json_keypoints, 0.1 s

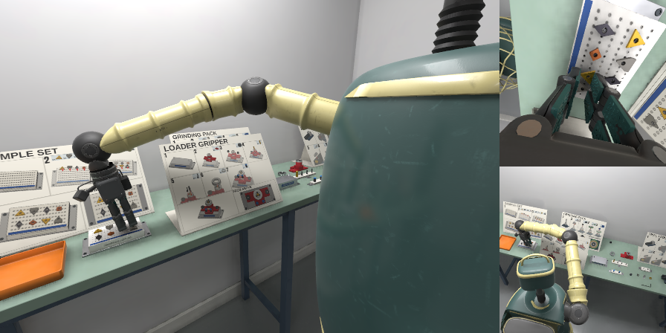R 646 377 940, -1 -18 -98, 100 -1 -1, 18. Base. Camera -61 415 1276, 78 -55 -28, -58 -81 -2
{"arm": {"points": [647.1, 397.7, 1058.2, 626.5, 376.8, 940.3, 664.6, 376.4, 939.8]}, "base": [0.0, 0.0, 0.000]}

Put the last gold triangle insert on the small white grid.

{"arm": {"points": [647.2, 397.8, 1052.9, 628.5, 376.6, 935.0, 662.9, 376.6, 934.6]}}
